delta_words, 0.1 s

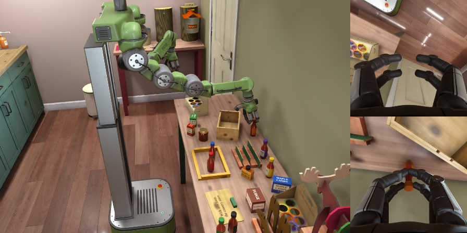R 411 949 1480, 21 97 6, -29 0 96, 0, tips 19 -7 144, 18 6 143, -18 16 146, -18 -17 146. L -58 847 2039, 0 100 0, -53 0 85, 26, tips 19 21 131, 18 -21 130, -18 -22 130, -18 22 131. Base. Camera 1879, -2 52 85, 100 4 0

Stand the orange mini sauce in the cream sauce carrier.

R up 9 tipaway 0 open 3t500497501i500504502m500496499r500504499 L right 0 open 1t500501501i500500500m500500500r500500500 B500500500
